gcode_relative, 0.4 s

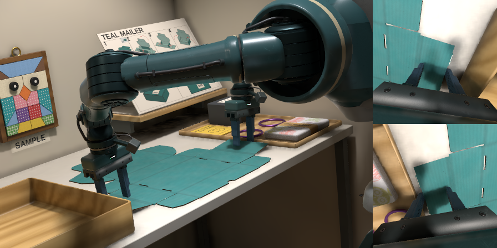R 545 -247 806, 1 10 -100, 1 100 10, 55. L 542 255 806, 1 -10 -100, 0 100 -10, 54. Base. Camera -504 1079 1273, 67 -70 -23, -74 -67 -12

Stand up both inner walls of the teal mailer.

T1 G91 G1 X-12.2 Y2.1 Z17.6 A8.2 B0.0 C0.0 S50.4
T2 G91 G1 X-13.0 Y-3.4 Z17.7 A-8.3 B0.2 C-0.1 S49.6
